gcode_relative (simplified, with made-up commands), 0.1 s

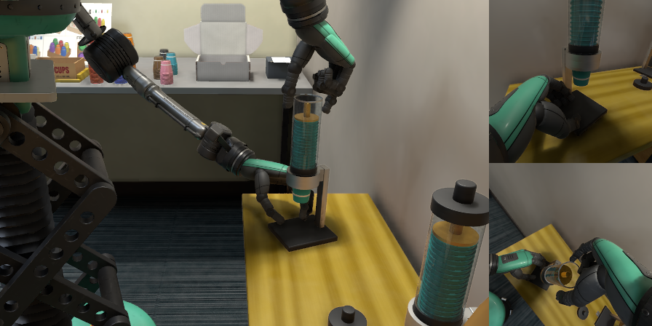R 446 -250 251, -23 5 -97, 97 3 -22, 40, tips 14 9 125, 15 84 125, 7 44 74, -10 40 65, -22 40 58. L 435 -221 25, -2 -71 -71, -89 34 -31, 27, tips 18 -32 122, 21 -74 126, 4 -74 125, -9 -77 119, -27 -78 109. Camera 75 -888 456, 35 85 -39, 93 -37 1

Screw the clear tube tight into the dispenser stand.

T1 G91 G1 X-0.2 Y0.2 Z0.7 A0.0 B-0.1 C11.6 S39.2
T1 M100 (thumb) 0.9 0.9 0.0
T2 G91 G1 X0.0 Y0.0 Z0.0 A0.0 B0.0 C0.0 S39.9
